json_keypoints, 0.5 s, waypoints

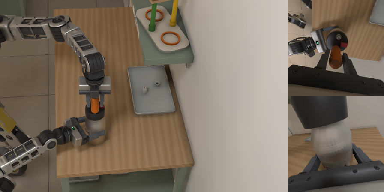R 544 81 78, 62 77 -17, 78 -63 1, 81. L 550 58 242, 0 0 -100, 91 41 0, 37. Camera 998 -905 1475, -18 64 -74, 94 34 7
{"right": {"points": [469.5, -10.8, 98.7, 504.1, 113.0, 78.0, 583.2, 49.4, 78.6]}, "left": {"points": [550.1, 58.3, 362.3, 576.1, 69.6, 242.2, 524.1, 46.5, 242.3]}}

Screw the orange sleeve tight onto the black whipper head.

{"right": {"points": [469.3, -10.8, 99.2, 507.9, 109.7, 77.8, 579.1, 52.5, 78.5]}, "left": {"points": [549.8, 58.3, 362.7, 569.0, 66.4, 242.7, 530.6, 49.5, 242.7]}}
